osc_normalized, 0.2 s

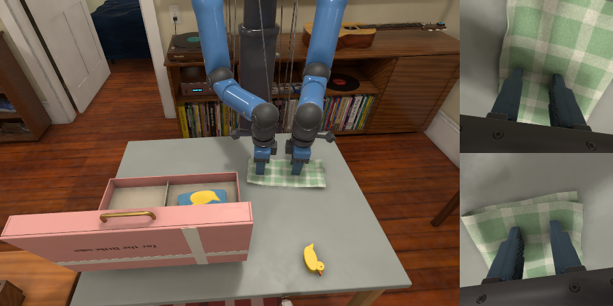R 443 -63 16, -8 0 -100, -98 16 8, 33. L 455 57 16, -8 1 -100, 98 -16 -8, 34. Base. Camera 1067 -193 662, -74 3 -68, 6 100 -2

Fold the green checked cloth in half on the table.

[-0.016, 0.004, 0.000, 0.002, 0.004, 0.000, 0.25, -0.017, -0.001, -0.004, -0.007, 0.001, 0.000, 0.23, 0.000, 0.000, 0.000]
